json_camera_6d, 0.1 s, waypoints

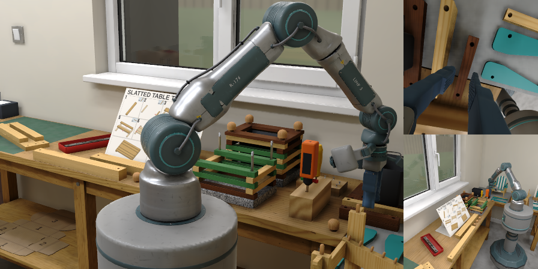R 474 194 1472, -1 97 26, -54 21 -81, 33. Base. Camera 647, 0 -96 -27
{"arm": {"position": [0.474, 0.194, 1.472], "rotation": [0.840, 0.151, -0.521, -0.543, 0.213, -0.812], "gripper": 0.033}, "base": [0.000, 0.000, 0.000]}

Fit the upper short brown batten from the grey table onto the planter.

{"arm": {"position": [0.474, 0.196, 1.473], "rotation": [0.843, 0.140, -0.519, -0.538, 0.205, -0.818], "gripper": 0.033}, "base": [0.000, 0.000, 0.000]}
